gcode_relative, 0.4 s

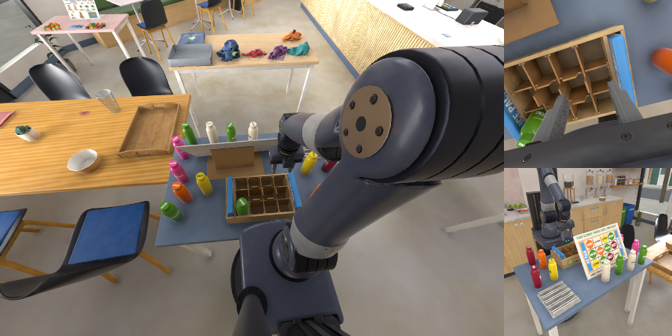R 343 -6 1051, 0 0 -100, -3 -100 0, 52. Base. Head -6 57. Camera 10 146 1602, 54 -6 -84, -11 -99 0

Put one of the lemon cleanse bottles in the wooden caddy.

G91 G1 X46.4 Y-79.6 Z-8.4
